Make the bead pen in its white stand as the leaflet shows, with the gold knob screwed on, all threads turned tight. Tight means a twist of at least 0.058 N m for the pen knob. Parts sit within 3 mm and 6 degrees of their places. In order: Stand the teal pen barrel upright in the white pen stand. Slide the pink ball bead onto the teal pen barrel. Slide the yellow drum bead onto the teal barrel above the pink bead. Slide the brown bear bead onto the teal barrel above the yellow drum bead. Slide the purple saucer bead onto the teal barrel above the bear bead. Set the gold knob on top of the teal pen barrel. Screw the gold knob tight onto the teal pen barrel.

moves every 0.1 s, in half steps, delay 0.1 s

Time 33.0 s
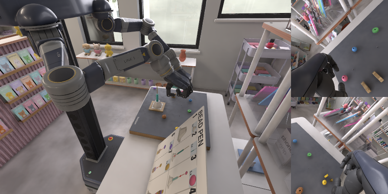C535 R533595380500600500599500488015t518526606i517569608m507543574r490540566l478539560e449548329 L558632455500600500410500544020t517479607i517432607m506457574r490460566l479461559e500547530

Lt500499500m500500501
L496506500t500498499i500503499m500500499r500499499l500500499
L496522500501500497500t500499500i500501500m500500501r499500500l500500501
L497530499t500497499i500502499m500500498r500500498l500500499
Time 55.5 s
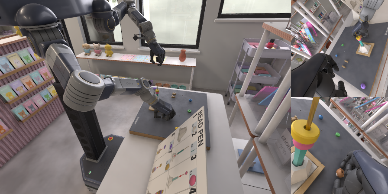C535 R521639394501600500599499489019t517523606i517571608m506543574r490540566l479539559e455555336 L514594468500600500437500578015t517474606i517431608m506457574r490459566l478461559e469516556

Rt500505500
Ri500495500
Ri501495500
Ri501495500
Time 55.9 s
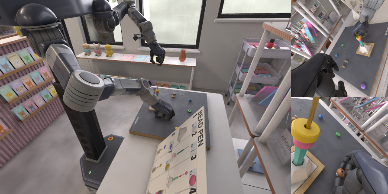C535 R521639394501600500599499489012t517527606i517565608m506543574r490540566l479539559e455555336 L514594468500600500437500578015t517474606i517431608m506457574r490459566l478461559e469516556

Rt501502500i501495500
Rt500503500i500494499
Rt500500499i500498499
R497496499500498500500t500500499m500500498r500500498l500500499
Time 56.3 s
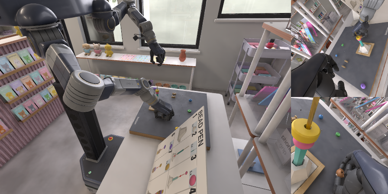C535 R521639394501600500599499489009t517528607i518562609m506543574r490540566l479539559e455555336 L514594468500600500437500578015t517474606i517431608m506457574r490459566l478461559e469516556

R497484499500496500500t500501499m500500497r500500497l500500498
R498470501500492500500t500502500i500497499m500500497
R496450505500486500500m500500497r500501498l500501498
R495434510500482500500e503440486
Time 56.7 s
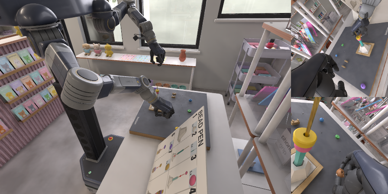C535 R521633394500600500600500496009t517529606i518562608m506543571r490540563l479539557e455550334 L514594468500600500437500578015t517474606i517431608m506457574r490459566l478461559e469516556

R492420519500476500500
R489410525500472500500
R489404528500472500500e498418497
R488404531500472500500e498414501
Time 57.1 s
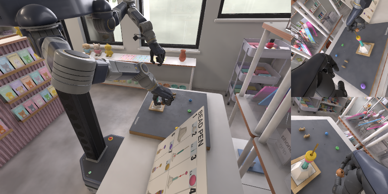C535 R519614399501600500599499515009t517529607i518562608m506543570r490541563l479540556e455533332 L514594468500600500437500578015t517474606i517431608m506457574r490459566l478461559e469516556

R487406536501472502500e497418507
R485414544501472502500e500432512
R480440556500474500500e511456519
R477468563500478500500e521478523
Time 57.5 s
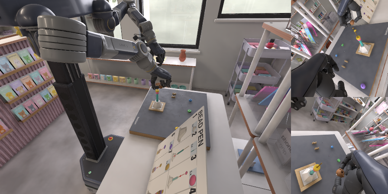C535 R516596409501600500594500535009t517529607i518562608m506543570r490541563l479540556e456518334 L514594468500600500437500578015t517474606i517431608m506457574r490459566l478461559e469516556

R479488555500482500500e521496520
R485498542500486500500e519504516
R490500522e512502512
hold
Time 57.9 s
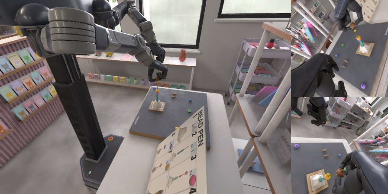C535 R513595418500600499589500545009t517529607i518562608m506543570r490541563l479540556e459518338 L514594468500600500437500578015t517474606i517431608m506457574r490459566l478461559e469516556

hold
hold
R500508500505500504500
R502514499509500507500
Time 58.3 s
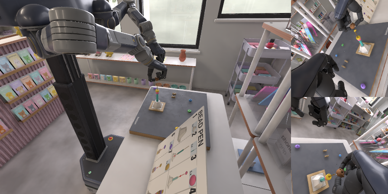C535 R513596419499600501589500545009t517529607i518562608m506543570r490541563l479540556e459518338 L514594468500600500437500578015t517474606i517431608m506457574r490459566l478461559e469516556

R502516499508500505500
R500514500507500503500
R497512499504500502500
R497510499
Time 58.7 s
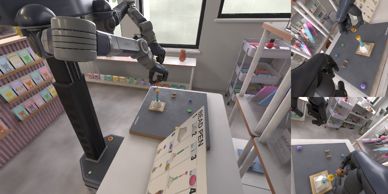C535 R513599419496600506589501545009t517529607i518562608m506543570r490541563l479540556e459522337 L514594468500600500437500578015t517474606i517431608m506457574r490459566l478461559e469516556

R497508499
R497506499
R497506499
R497508499
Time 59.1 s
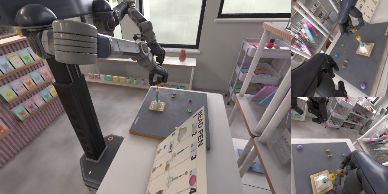C535 R513601419496600505589501545009t517529607i518562608m506543570r490541563l479540556e460523337 L514594468500600500437500578015t517474606i517431608m506457574r490459566l478461559e469516556

R497514499503500501500
R497520499
R498526497503500501500e502516499
R498530497e503520501
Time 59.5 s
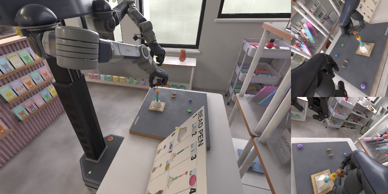C535 R513605419495600507589501545009t517529607i518562608m506543570r490541563l479540556e460526336 L514594468500600500437500578015t517474606i517431608m506457574r490459566l478461559e469516556

R499526498502500499500e503522501
R499520498e503514501
Re501504502
R497502499
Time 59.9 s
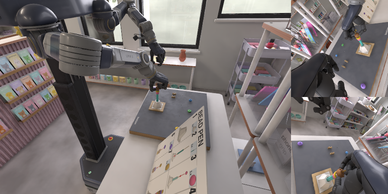C535 R514610418495600508589501545009t517529607i518562608m506543570r490541563l479540556e460529336 L514594468500600500437500578015t517474606i517431608m506457574r490459566l478461559e469516556

hold
hold
hold
Ri501498499r500500499 L496524500t500502501i500499500
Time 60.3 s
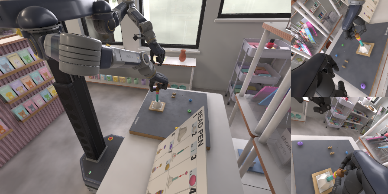C535 R514610418495600508589500545009t517529606i518562608m506543570r490541563l479540556e460529336 L514594468500600500437500578015t517474606i517431608m506457574r490459566l478461559e468516556

R499498494i500499500 L494550501
R510496473t500499500i500501500r500500501 L494570501
R517494448497500499500t500497500i500502500r500500501 L494582501
R503490424496500498500t499496500i499503499e461472470 L491588501
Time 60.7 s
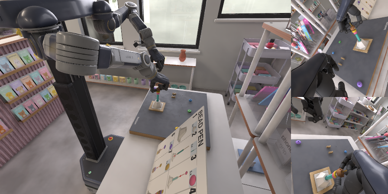C535 R516609413496600507589501545010t517528606i518563609m506543570r490541563l479540556e457528334 L513609469500600500437500578018t517476607i517430608m506457574r490459566l478461559e471529557

R479486407496500498500t499495500i499505500e440466459 L491586501
R459484405496500498500i499507500m500500502r500500501l500500501e423464453 L490578499
R449484407495500496500t500498500i499506500m500500503r500500502l500500502e417466459 L490568499
R445484409493500497500i500503499m500500504e406482456 L494554501
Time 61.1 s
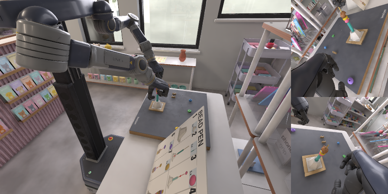C535 R509606392498600504589500545019t516523606i517570608m506543571r490541564l478540557e441520325 L512627469500600500437500578018t517476607i517430608m506457574r490459566l478461559e470546557

R446486414495500499500r500500502e396514455 L497540502
R451488427497500499500r500499501l500499501e401526464 L498522501500500500500
R461490439497500499500r500499501
R477494465497500499500
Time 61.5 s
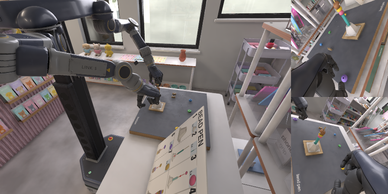C535 R499603375500600501589500545019t517523606i517571607m506543574r490540566l478539559e420522317 L512632469500600500437500578018t517476607i517430608m506457574r490459566l478461559e470550557

Rl501500501
hold
R501500502
hold
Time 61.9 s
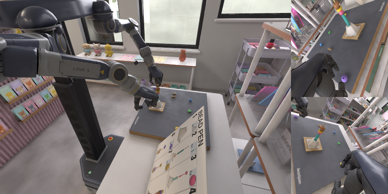C535 R499603374500600500589500545019t517523606i517571607m506543574r490540566l479539560e419522317 L512632469500600500437500578018t517476607i517430608m506457574r490459566l478461559e470550557

hold
hold
L498498501
hold
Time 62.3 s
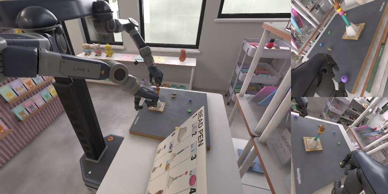C535 R498603374500600500589500545019t517523606i517571607m506543574r490540566l479539560e419522317 L512632469500600500437500578018t517476607i517430608m506457574r490459566l478461559e470550557

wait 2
Rt501498504i500504506m500500504
Rt501489513i500515515m499505523
Rt502477517i501527516m499528544
Rt498469512i504529509m500552544
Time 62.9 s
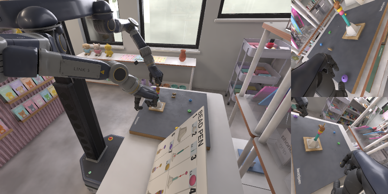C535 R499603374500600500589500545031t518517615i517581619m506544589r490540566l479539560e419522317 L512632469500600500437500578018t517476607i517430608m506457574r490459566l478461559e470550557

Rt498476504i505516503m501555527
Rt497488500i506507500m501538508
Rt499496499i504502500m501517500
hold
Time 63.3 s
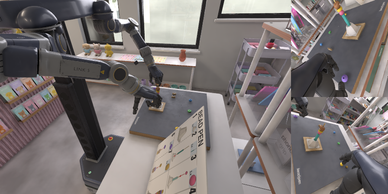C535 R499603374500600500589500545096t515489623i523605625m506603626r490540566l479539560e419522317 L512632469500600500437500578018t517476607i517430608m506457574r490459566l478461559e470550557

Rt500504501i500495501m500496500 L498500501
R497498499t500511501i500486501m500488500 L498514501
Rt500515501i500486501m500488500 L497526499499502498500
Rt500512500i500490500m500488500 L497528499
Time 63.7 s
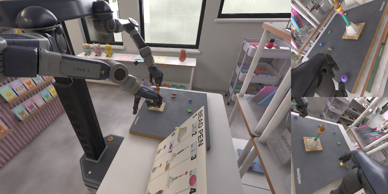C535 R498603374500600500589500545085t515496625i524595626m506597625r490540566l479539560e418522317 L512634469500600500437500578018t517476607i517430608m506457574r490459566l478461559e469552556

Rt500511500i500490500m500488500 L498524501500500500500
Rt500512500i500490500m500488500 L497520499
Rt500513500i500490500m500488500 L497514499
Rt500511500i500489500m500488500
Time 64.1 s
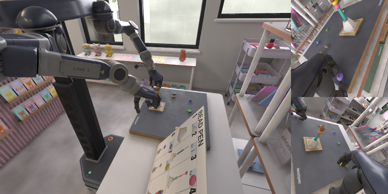C535 R498603374500600500589500545056t515511625i524582626m506583625r490540566l479539560e418522317 L512639469500600500438500578018t517476607i517430608m506457574r490459566l478461559e469556556

Rt500509500i500488500m500488500 L498502501t500500499
Rt500508500i500494500m500495500 Lt501495499i501504500
Rt500503500i500496500m500496500 Lt501495500
R498498501t499500500i500498500m500499500 Li500505500
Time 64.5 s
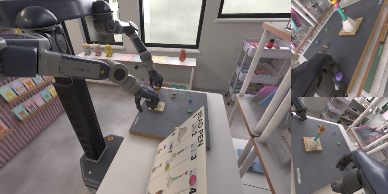C535 R498603374500600500589500545033t515523625i524571626m506571625r490540566l479539560e419522317 L512640469500600500438501578015t517474606i517432607m506457574r490459566l478461559e469556556

Rt500502499i500496499m500497499r500500499l500500499 Lt500498500i500504500
Rt500502500i500499500m500499500r499500500l500499500 Li500504501
Lt500498500i500504501
Ri500501500r500500501l500500501 Lt500497500i500505500
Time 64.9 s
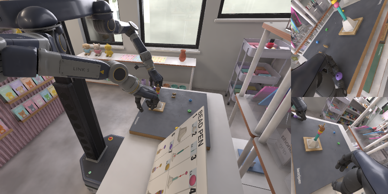C535 R498603374500600500589500545029t515524624i524569626m506569625r490540566l479539559e418522317 L512640469500600500438500578010t517471606i518436608m506457574r490459566l478461559e469556556

Lt500497500
Lt500500499i500501499
Lt500500499i500501499m500500499r500500499l501500499
L497500502t500499499i500502499m500500497r500500497l501500498
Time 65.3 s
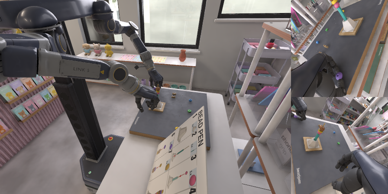C535 R498603374500600500589500545030t515524625i524569625m506569625r490540566l479539560e418522317 L512640469500600500438500578008t517470606i518437607m506457574r490459566l478461559e469556556

L497486502
L497468499m500500497r500500497l500500498
L499450487
L500438469
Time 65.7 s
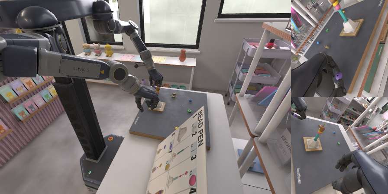C535 R498603374500600500589500545030t515524625i524569625m506569625r490540566l479539560e418522317 L512635469500600500438500578007t517470606i518438607m506457570r490459562l479461557e470552556

L501430451
L499426436e552486474
L500424430
L502424429
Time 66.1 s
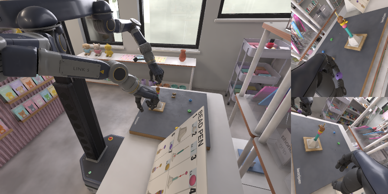C535 R498603374500600500589500545030t515524625i524569625m506569625r490540566l479539560e419521317 L512620457500600500438500578007t517469606i518438607m506457570r490459562l479461556e480549551

L499424428
L499426428e568474443
L500430426e568472434
L501436420e565474426
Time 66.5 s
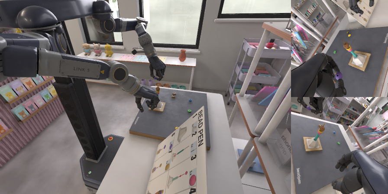C535 R498603374500600500589500545030t515524625i524569625m506569625r490540566l479539560e418522317 L513603441500600500438500578007t517469606i518438607m506457570r490459562l479461556e495544538

L501456420e558482418
L500478423e549492422
L500492437e535500437
L499498456e522502454
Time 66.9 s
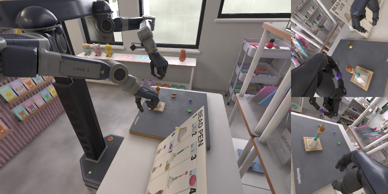C535 R498603373500600500589500545030t515524625i524569625m506569625r490540566l479539560e418521317 L513595423500600500438500578007t517469606i518438607m506457570r490459562l479461556e505541522

L498500478
hold
hold
hold
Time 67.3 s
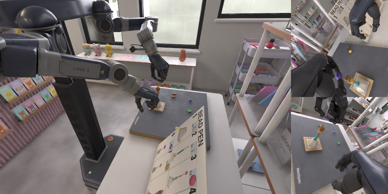C535 R498603373500600500589500545030t515524625i524569625m506569625r490540566l479539560e418521317 L514595419500600500438500578007t517469606i518438607m506457570r490459562l479461556e507542518

hold
hold
L499500503
R499500503
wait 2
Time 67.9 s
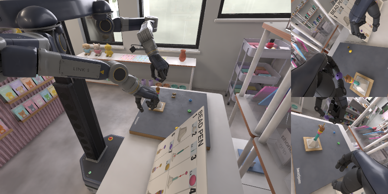C535 R499603374500600500589500545030t515524625i524569625m506569625r490540566l479539560e419522317 L514596419500600500438500578007t517469606i518438607m506457570r490459562l479461556e507542519

hold
L498506501497500499500
L499512498496500498500
L499514498498500497500
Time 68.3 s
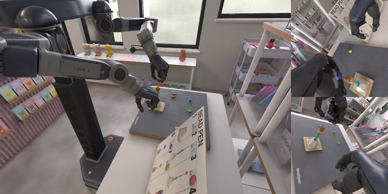C535 R499603374500600500589500545030t515524625i524569625m506569625r490540566l479539560e419522317 L514597419501600498438502578007t517469606i518438607m506457570r490459562l479461556e506543519

L500514500498500497500
L500512500
L500508500
L498506501
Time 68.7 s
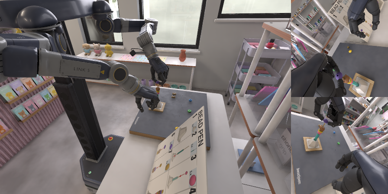C535 R499603374500600500589500545030t515524625i524569625m506569625r490540566l479539560e419522317 L514600418502600498438503578007t517469606i518438607m506457570r490459562l479461556e506546519

L497506502
L498506501
L498508501
L498512504499500505500
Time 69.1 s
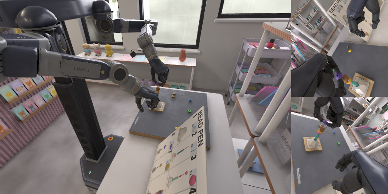C535 R499603374500600500589500545030t515524625i524569625m506569625r490540566l479539560e419522317 L514601418502600498438503578007t517469606i518438607m506457570r490459562l479461556e506547519

L497516507495500510500
L497516507492500510500
L496512505493500509500
hold
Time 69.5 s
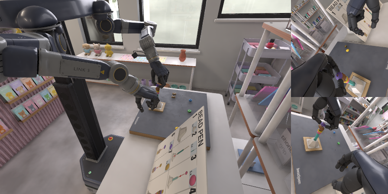C535 R499603374500600500589500545030t515524625i524569625m506569625r490540566l479539560e419522317 L514605419495600493438502578007t517469606i518438607m506457570r490459562l479461556e504550522

L497500502
Le502494499
hold
hold
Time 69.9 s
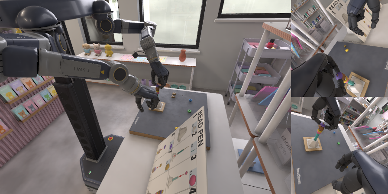C535 R499603374500600500589500545030t515524625i524569625m506569625r490540566l479539560e419522317 L513605419494600493438502578007t517469606i518438607m506457570r490459562l479461556e504550522

L498500501
R501500502t500501500 Lt501499500
R520510498497500499500t500505499i500498500m500498499r500500498l500500498 Lt501500500i500501500
R543522493496498498500t500502500m500498500r500500499l500500499 L500498504t500501500i500499500
R561532489493498497500t500504499 L518498517t499503500i500498500
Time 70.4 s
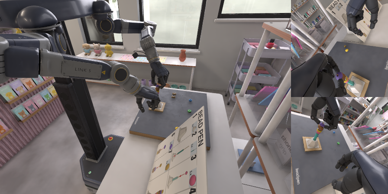C535 R502605373500600499589500545026t515527624i524568625m506568625r490540565l479539559e423524317 L513605419494600493438502578008t518470606i518437608m506457570r490459562l479461556e504550522

R572536487492498495500t500499500i500499500r500500501e565528515 L537496534502500499500t499504500i500496500
R579538488491498493500 L541494557503500498500t499505500i499495500
R581540487490498495500 L534494575503500498500i499495500m500500502r500500502l500500502e469474561
R578540486490498495500 L523494589503500498500m500500503e459474567
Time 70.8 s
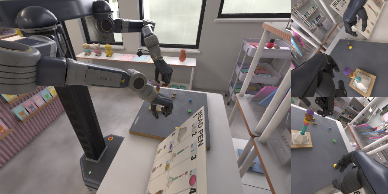C535 R519613370503600493588500547025t515527624i524567625m506567625r490540566l478539559e437531321 L521604428495600495438501578015t517475606i517433608m506457570r490459562l479461556e499546532

R578538486491500493500 L514496594502500496500t500501500m500500504e447480571
R572536487491500493500 L509496593502500496500i500499500r500500502l500500502
R558534488492498495500 L507496594503500498500
R537532492495498496500 L506498592503500498500r500500502
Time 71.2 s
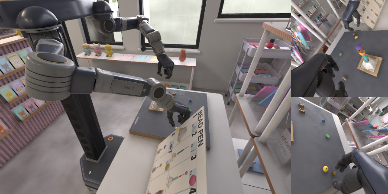C535 R536622366506599487588501547025t515527624i524567625m506567625r490540566l478539559e448540327 L525604449498600497438501578018t517476606i517430608m506457574r490460565l478461559e486542548

R516530495495500496500e518520515 L506498587503500498500e440478548
R503518498e512506509 L504498577503500498500
L505496562503500498500
L503498536
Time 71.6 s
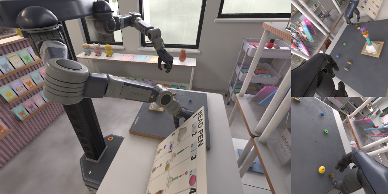C535 R539628366508598484588500548025t515527624i524567625m506567625r490540566l478539559e450542328 L526603467500600499438501578018t517476606i517430608m506457574r490460566l478461560e473538557

hold
hold
hold
hold
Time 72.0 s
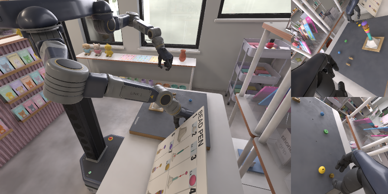C535 R540627365508598484588500548025t515527624i524567625m506567625r490540566l478539559e450542328 L527603470500600500438500578018t517476606i517430608m506457574r490460566l478461560e472538557

L497498502
hold
R496498500
hold
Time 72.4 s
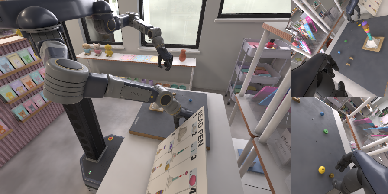C535 R539627366508598484588500548025t515527624i524567625m506567625r490540566l478539559e450542328 L527603470500600500438500578018t517476606i517430608m506457574r490460566l478461560e472538557

hold
R499514498
R500528496
R499530498
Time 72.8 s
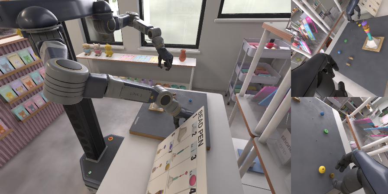C535 R539630365508598484588500548025t515527624i524567625m506567625r490540566l478539559e450545329 L527603470500600500438500578018t517476606i517430608m506457574r490460566l478461560e472538557

R498524501
R497518502
R497512499
R497506499
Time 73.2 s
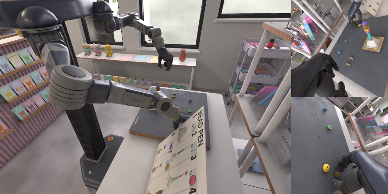C535 R540635365508598485588500548025t515527624i524566625m506567625r490540566l478539559e451548330 L527603470500600500438500578018t517476606i517430608m506457574r490460566l478461560e472538557

hold
L499500498
Rt500503500i500497500m500496500
Rt500509500i500496500m500495500
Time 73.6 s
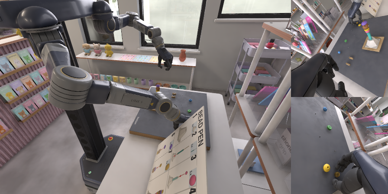C535 R540635365509598485588500548025t515527624i524566625m506567625r490540566l478539559e451548329 L527603470500600500438500578018t517476606i517430608m506457574r490460566l478461560e472538557

Rt500504500m500495500
Rt500504500i500496500m500495500
Rt500503500i500495500m500495500
Ri500495500
